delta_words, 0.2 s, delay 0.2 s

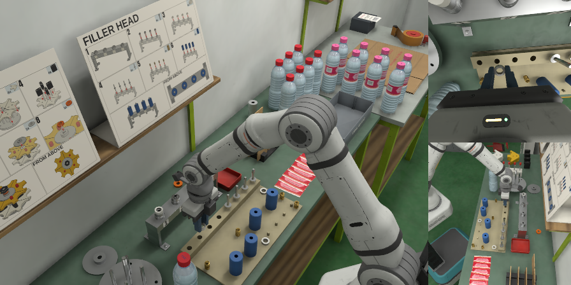R -48 994 843, 0 100 0, 59 0 80, 23. Base. Camera 1084, -1 63 78, 100 1 0

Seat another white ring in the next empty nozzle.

R left 60 up 54 away 64 tipaway 0 close 23
